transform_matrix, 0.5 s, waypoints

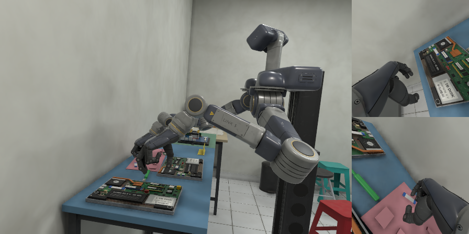R 619 -9 44, 1 0 -100, 91 41 1, 16, tips 16 24 106, 17 66 107, 6 43 73, -10 41 65, -21 40 58. L 434 427 152, 0 0 -100, -98 -20 0, 52, tips 15 -13 124, 24 -80 125, 7 -80 125, -10 -40 66, -22 -39 60. Base. Camera 259 1136 404, 17 -98 -11, -98 -18 7
right matrix: -0.407 0.913 0.011 0.619 0.913 0.407 0.004 -0.009 0.000 0.011 -1.000 0.044; gripper: 0.016; thumb: 0.016 0.024 0.106; index: 0.017 0.066 0.107; middle: 0.006 0.043 0.073; ring: -0.010 0.041 0.065; little: -0.021 0.040 0.058
left matrix: 0.200 -0.980 -0.002 0.434 -0.980 -0.200 0.001 0.427 -0.002 0.002 -1.000 0.152; gripper: 0.052; thumb: 0.015 -0.013 0.124; index: 0.024 -0.080 0.125; middle: 0.007 -0.080 0.125; ring: -0.010 -0.040 0.066; little: -0.022 -0.039 0.060
base: 0.000 0.000 0.000

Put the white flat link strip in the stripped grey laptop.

right matrix: -0.384 0.923 0.015 0.653 0.923 0.384 -0.021 -0.015 -0.026 0.006 -1.000 0.034; gripper: 0.013; thumb: 0.018 0.027 0.106; index: 0.018 0.065 0.108; middle: 0.006 0.044 0.074; ring: -0.010 0.040 0.066; little: -0.021 0.039 0.060
left matrix: 0.199 -0.980 -0.001 0.434 -0.980 -0.199 0.001 0.427 -0.001 0.001 -1.000 0.152; little: -0.021 -0.039 0.060
